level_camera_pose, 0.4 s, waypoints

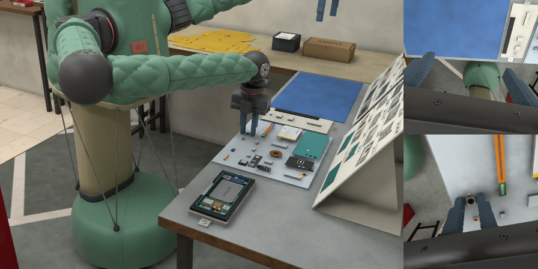R 162 581 1146, 0 100 0, 89 0 -45, 22. L 434 283 1447, 0 100 0, -60 0 -80, 110. Camera 600, 2 46 89, 100 -3 0
R540645536500600500589500455022 L609571612500600500440500420110

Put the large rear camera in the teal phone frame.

R540645536500600500589500455019
